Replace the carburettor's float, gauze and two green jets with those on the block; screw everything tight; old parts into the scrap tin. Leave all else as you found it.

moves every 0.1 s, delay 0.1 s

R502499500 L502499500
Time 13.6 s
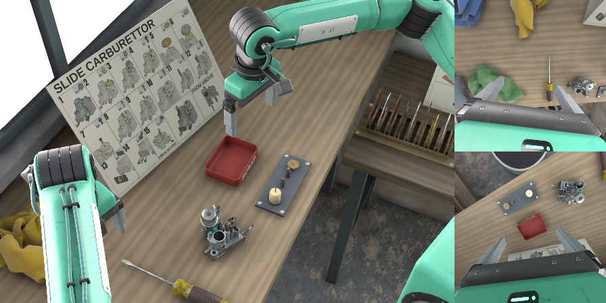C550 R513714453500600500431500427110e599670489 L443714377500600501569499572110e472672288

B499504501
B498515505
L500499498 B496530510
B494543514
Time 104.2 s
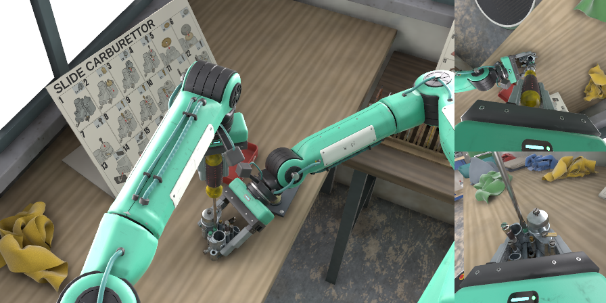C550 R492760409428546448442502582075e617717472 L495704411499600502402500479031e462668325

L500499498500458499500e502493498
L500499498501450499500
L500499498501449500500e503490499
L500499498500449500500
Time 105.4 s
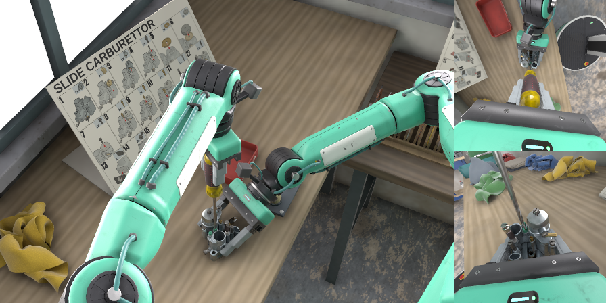C550 R492760409428546448442502582075e617717472 L495704410499600499568500427031e467654322

L501499498500450500500e507489500
L500499498500450500500
L500499499500450500500e507488500
L500499499500449500500
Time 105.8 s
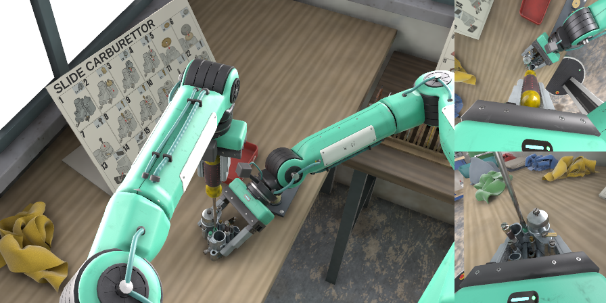C550 R492760409428546448442502582075e617717472 L495704410500600499600500494031e469649321

L501498498500453501500e508488499
L501495498500475501500
L500492498500500500500
L499494498500525500500
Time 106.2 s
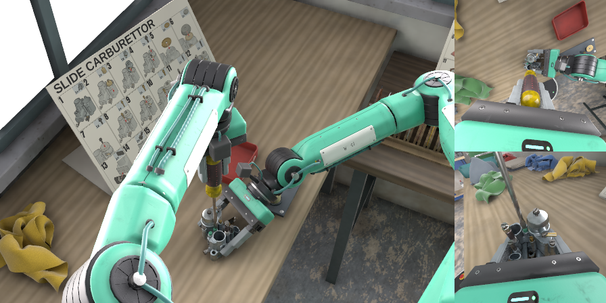C550 R492760409428546448442501582075e617717472 L495703410501600498591500542031e471646321

L500497498500543500500e494512504
L500499499500551500500
L500499499500552500500e493514504
L500499498500552500500
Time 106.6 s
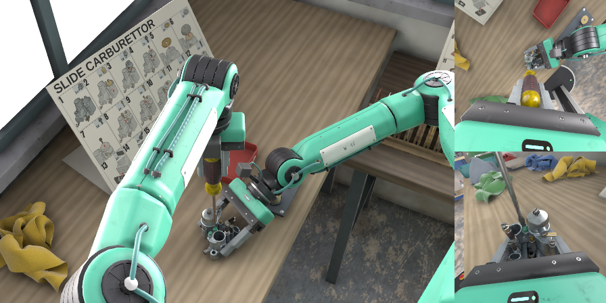C550 R492760409428546448442501582075e617717472 L495702410500600498598500480031e468651322

L500499498500552500500e494513503
L500499498500553500500
L500499499500552500500e495513503
L500500499500552500500
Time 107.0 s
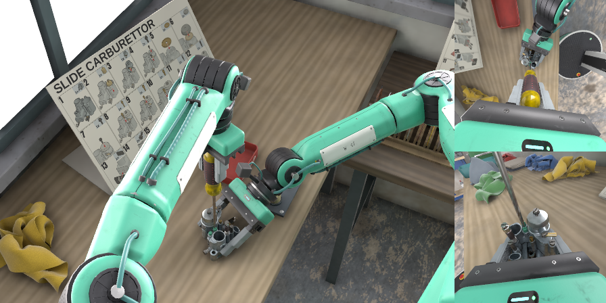C550 R492760409428546448442501582075e617717472 L495702410499600499555500417031e466656323

L500499499500552500500e495513502
L500500498500552500500
L500500498500552500500e496512502
L501500499500553500500
